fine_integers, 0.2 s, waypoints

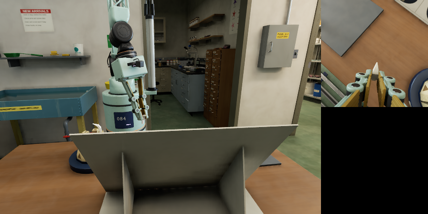R 540 115 147, 20 20 -96, 51 -86 -7, 13. Camera 1265 103 399, -95 12 -29, 13 99 -2
53977,11459,14708,-28747,-7771,-3751,1281

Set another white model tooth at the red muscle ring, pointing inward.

53496,7542,14909,-28100,-8670,-3592,14
